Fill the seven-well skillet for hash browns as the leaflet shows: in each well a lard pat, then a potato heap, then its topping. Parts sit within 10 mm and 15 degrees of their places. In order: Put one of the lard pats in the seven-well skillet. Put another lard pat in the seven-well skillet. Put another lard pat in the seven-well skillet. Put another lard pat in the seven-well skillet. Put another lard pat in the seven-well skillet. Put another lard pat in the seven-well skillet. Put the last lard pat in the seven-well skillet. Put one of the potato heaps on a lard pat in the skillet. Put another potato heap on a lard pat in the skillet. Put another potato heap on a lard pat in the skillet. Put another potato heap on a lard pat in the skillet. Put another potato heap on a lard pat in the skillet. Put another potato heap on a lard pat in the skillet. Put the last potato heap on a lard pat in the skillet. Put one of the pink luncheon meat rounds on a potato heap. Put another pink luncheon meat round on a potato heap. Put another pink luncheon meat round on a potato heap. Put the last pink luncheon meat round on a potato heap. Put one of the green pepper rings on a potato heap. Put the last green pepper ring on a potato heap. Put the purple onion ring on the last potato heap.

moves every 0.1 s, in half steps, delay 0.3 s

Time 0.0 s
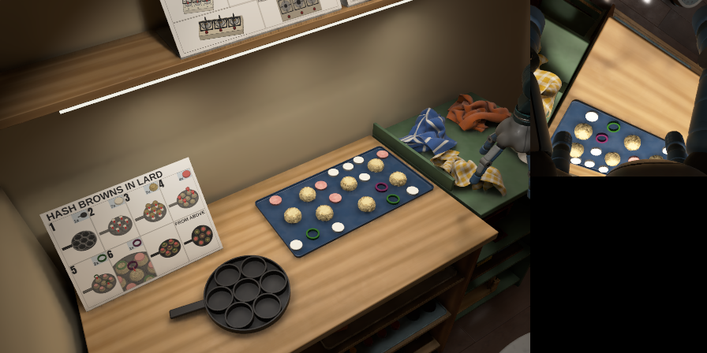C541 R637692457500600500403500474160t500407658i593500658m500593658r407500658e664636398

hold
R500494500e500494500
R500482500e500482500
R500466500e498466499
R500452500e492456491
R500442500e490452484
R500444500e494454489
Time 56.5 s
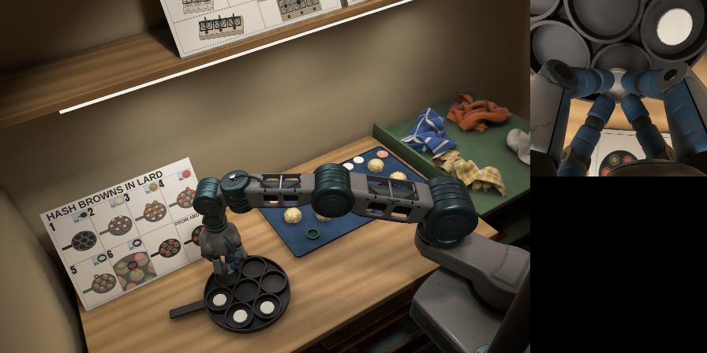C541 R448736428500600500402500519017t500481658i517500658m500517657r481500658e520667422

R500526500
R500516500m500493497
Rt500504498i494500497m500495498r507500497
Rt500501499i500500498m500500499r502500498
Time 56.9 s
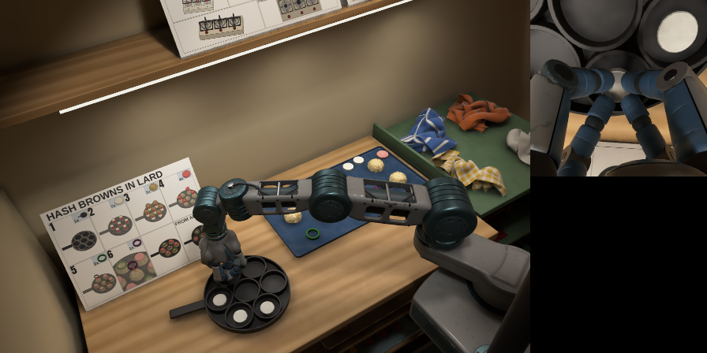C541 R447743427500600500402500519017t500481658i517500658m500517657r481500658e518670422

Rt500498500i504500500m500503500r498500500
Ri504500500m500504500
Rr497500500
Rr498500500
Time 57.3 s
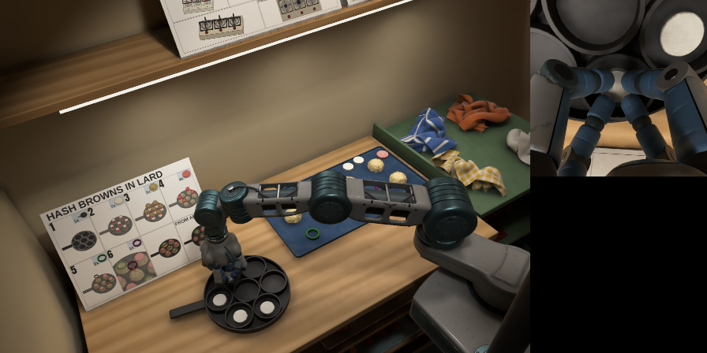C541 R447745427500600500402500519017t500481657i517500657m500517657r481500658e518671422

Rr499500500
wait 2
R500488500
R500474500t500498500i502500500m500502500r499500500
R505454504
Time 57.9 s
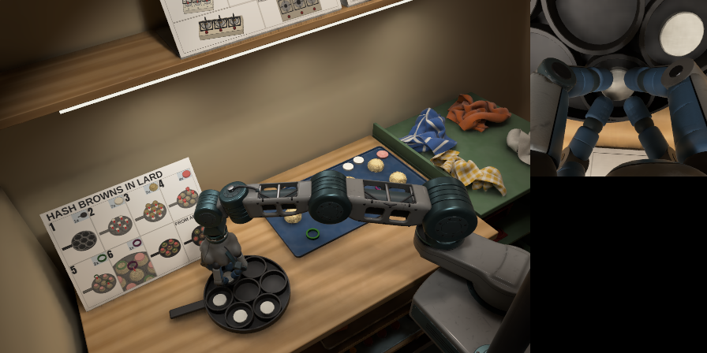C541 R447745427500600500402500519023t500479658i521500657m500521657r479500658e518671422

R511440512m500501500e511474509
R528432532r499500500e529464526
R547436552502502499500e544456537
R562452569
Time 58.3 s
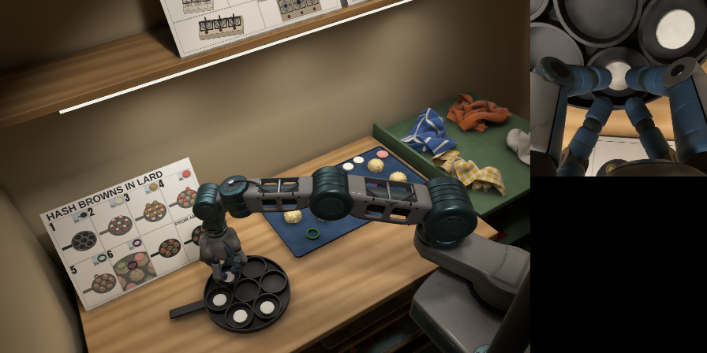C541 R447738428500600500402500519026t500477658i522500657m500523657r478500658e519668422

R568470577499502498500
R570486580
R571492582499502498500
R572496579500502500500
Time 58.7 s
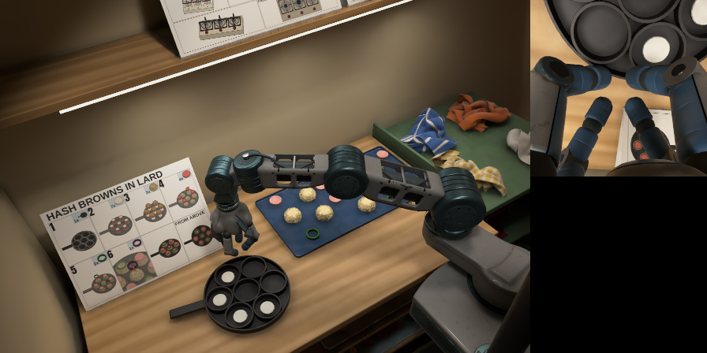C541 R457727439500600501402499520026t500477658i523500657m500523657r477500658e528660429

R570498580500502500500e560484545
R571500582499502498500
R571500582499504498500
R570498580
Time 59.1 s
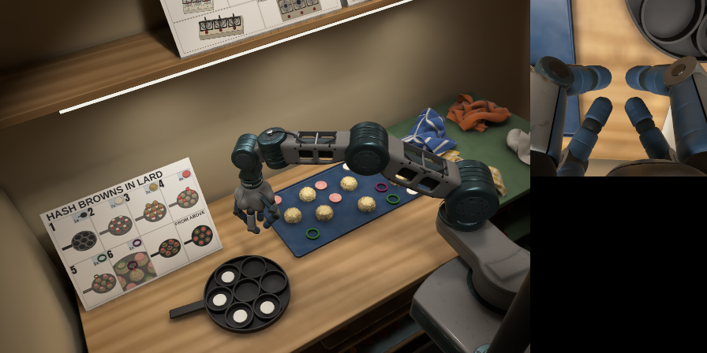C541 R473725457500600500402499521026t500477658i523500657m500523657r477500658e542653440

R572500579
R571500582500502500500
R570500583e550498538
R569498581500502500500
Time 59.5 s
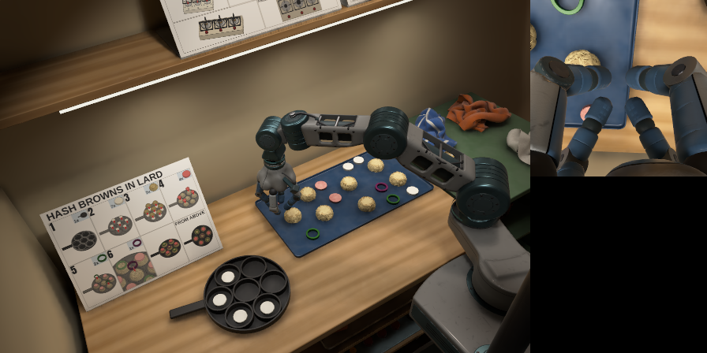C541 R488725474500600500403500523026t500477658i523500657m500523657r477500658e554649449

R570500580500504500500
R571500582
R571500582
R570500580499502498500
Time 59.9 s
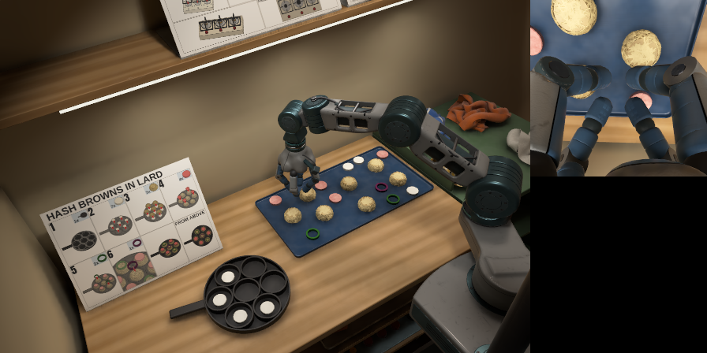C541 R503725492500600500403500525026t500477658i523500657m500523657r477500658e565648457

R569500581
R569500581502504499500e533514535
R570500583
R570500580
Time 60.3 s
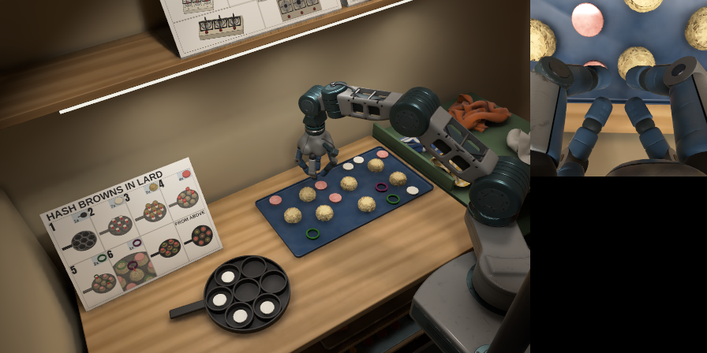C541 R518725509500600499403500526026t500477658i523500657m500523657r477500658e574647465

R567502580500502500500
R558506569
R548512556500502500500
R533516538
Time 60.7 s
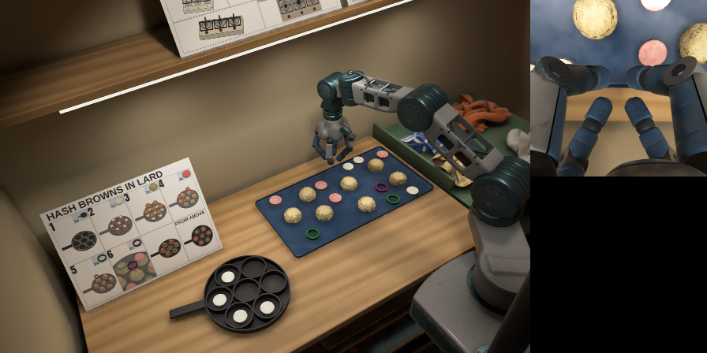C541 R533725527500600500404500528026t500477658i523500657m500523657r477500658e581650473

R519514523
R508506511
hold
hold
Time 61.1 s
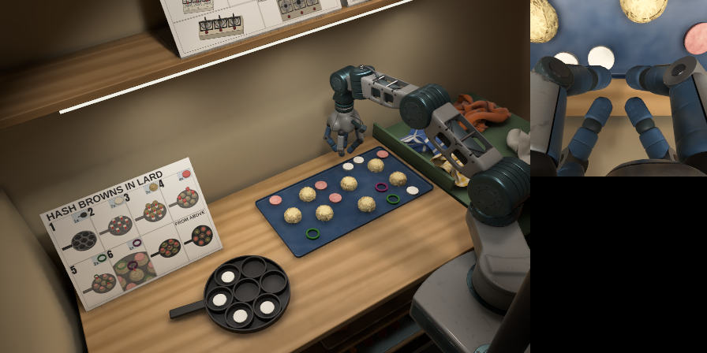C541 R543728538500600499404500529026t500477658i523500657m500523657r477500658e585653480

hold
R510518503
R522538506
R524556505e515520507
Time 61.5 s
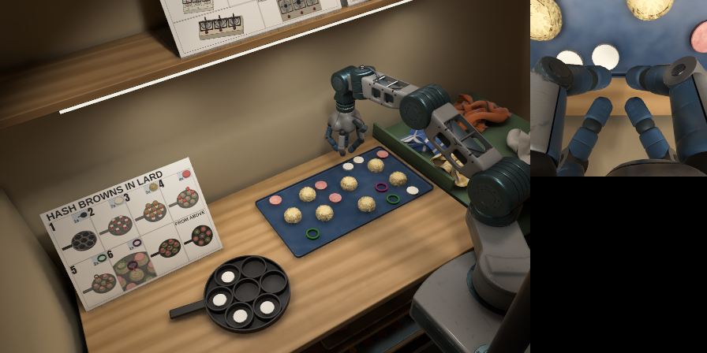C541 R543728538500600500404500529026t500477658i523500657m500523657r477500658e585654481

R515562504e510528507
R507558503
R504546502
R502532499
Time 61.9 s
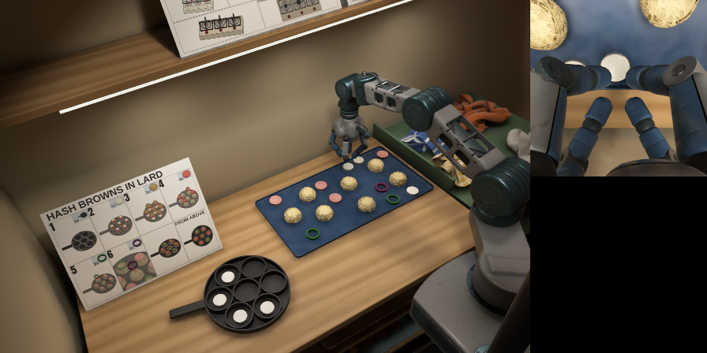C541 R547737539500600499404500529026t500477658i523500657m500523657r477500658e587656481

R499518498
hold
hold
Rt500505500i495500500m500495500r505500500
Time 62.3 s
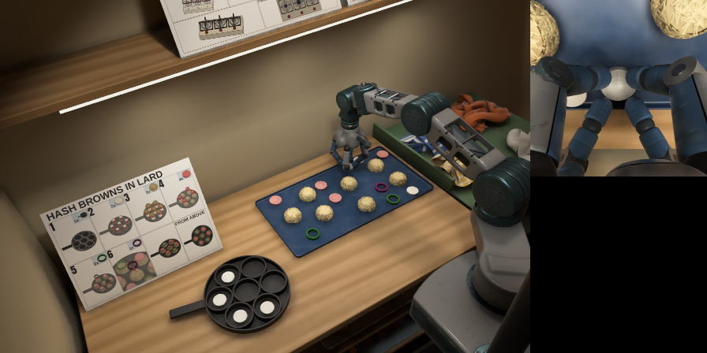C541 R548746540500600499404500529026t500477658i523500657m500523657r477500658e587661483

hold
Rt500505500i495500500m500495500r506500500
Rt500505500i495500500m500495500r506500500
Rt500501500i499500500m500499500r506500500
Rt500503498i496500498m500496498r504500498
